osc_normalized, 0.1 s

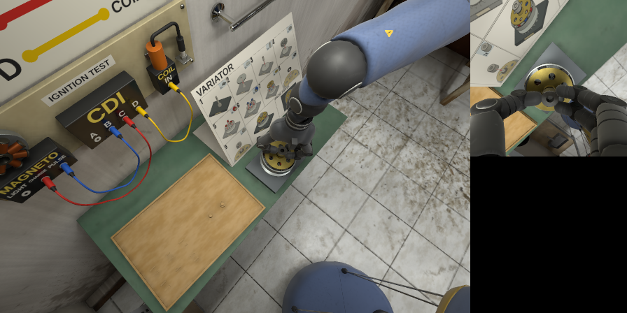R 705 -189 101, 0 0 -100, -81 -58 0, 21, tips 0 -22 159, 15 21 160, -15 21 160. Base. Camera 643 140 750, 22 -32 -92, -77 -64 4

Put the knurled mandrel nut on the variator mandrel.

[0.000, 0.000, 0.000, 0.000, 0.000, 0.000, 0.74, 0.000, -0.019, 0.006, 0.000, 0.019, 0.006, 0.000, 0.025, 0.006, 0.000, 0.000, 0.000]
